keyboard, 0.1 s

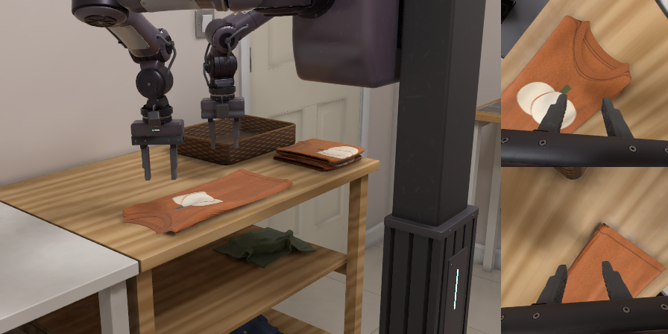R -71 422 1622, 2 100 -1, 100 -2 -1, 47. L -204 423 1360, 2 100 -1, -100 2 1, 47. Base. Camera 1341, 0 29 96, 100 1 0

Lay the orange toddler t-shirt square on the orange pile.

R> a5 r1 s7 q3 z3 L> d10 r1 q3 z3
